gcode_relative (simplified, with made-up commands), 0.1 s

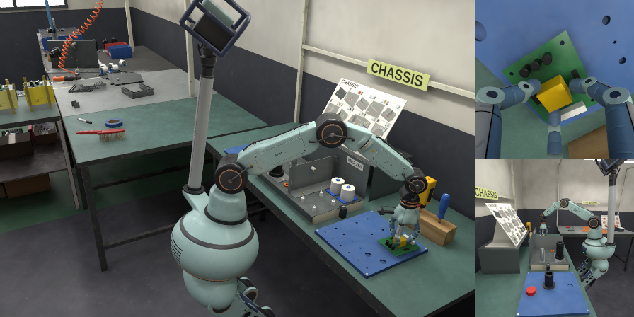R 505 -336 36, 0 0 -100, 90 44 0, 41, tips 0 -28 146, 25 15 147, -25 14 147. Base. Camera -565 -1111 961, 40 80 -45, 90 -45 0

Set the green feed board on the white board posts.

G91 G1 X0.0 Y0.0 Z0.0 A0.0 B0.0 C0.0 S32.6
M100 (index) -1.0 -0.1 0.0
M100 (middle) 1.0 -0.6 0.0
